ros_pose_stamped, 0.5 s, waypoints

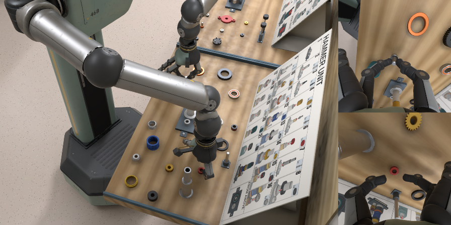R 639 -100 828, -1 0 -100, -87 50 1, 33, tips 0 -26 129, 23 103 129, 0 25 131, -23 103 129. L 355 154 853, 0 0 -100, 77 64 0, 7, tips 0 12 145, 23 -101 130, 0 -13 146, -23 -101 130. Camera 1014 -663 1945, -42 46 -78, 74 67 0
right_pose: {position: {x: 0.6388, y: -0.0995, z: 0.8284}, orientation: {x: 0.500, y: -0.866, z: -0.001, w: 0.003}}
right_gripper: {position: 0.0331}
right_thumb: {thumb_x: 0.0000, thumb_y: -0.0263, thumb_z: 0.1290}
right_index: {index_x: 0.0230, index_y: 0.1028, index_z: 0.1287}
right_middle: {middle_x: 0.0000, middle_y: 0.0245, middle_z: 0.1308}
right_ring: {ring_x: -0.0230, ring_y: 0.1028, ring_z: 0.1287}
left_pose: {position: {x: 0.3546, y: 0.1537, z: 0.8528}, orientation: {x: 0.423, y: 0.906, z: -0.002, w: 0.002}}
left_gripper: {position: 0.0066}
left_thumb: {thumb_x: 0.0000, thumb_y: 0.0116, thumb_z: 0.1447}
left_index: {index_x: 0.0230, index_y: -0.1014, index_z: 0.1301}
left_middle: {middle_x: 0.0000, middle_y: -0.0128, middle_z: 0.1463}
left_ring: {ring_x: -0.0230, ring_y: -0.1014, ring_z: 0.1301}

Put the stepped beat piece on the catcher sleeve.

right_pose: {position: {x: 0.6386, y: -0.0992, z: 0.8286}, orientation: {x: 0.500, y: -0.866, z: -0.001, w: 0.003}}
right_gripper: {position: 0.0328}
right_thumb: {thumb_x: 0.0000, thumb_y: -0.0260, thumb_z: 0.1294}
right_index: {index_x: 0.0230, index_y: 0.1019, index_z: 0.1287}
right_middle: {middle_x: 0.0000, middle_y: 0.0250, middle_z: 0.1305}
right_ring: {ring_x: -0.0230, ring_y: 0.1019, ring_z: 0.1287}
left_pose: {position: {x: 0.4071, y: 0.1027, z: 0.9122}, orientation: {x: 0.423, y: 0.906, z: -0.002, w: 0.002}}
left_gripper: {position: 0.0000}
left_thumb: {thumb_x: 0.0000, thumb_y: 0.0022, thumb_z: 0.1412}
left_index: {index_x: 0.0230, index_y: -0.0889, index_z: 0.1397}
left_middle: {middle_x: 0.0000, middle_y: 0.0020, middle_z: 0.1398}
left_ring: {ring_x: -0.0230, ring_y: -0.0889, ring_z: 0.1397}
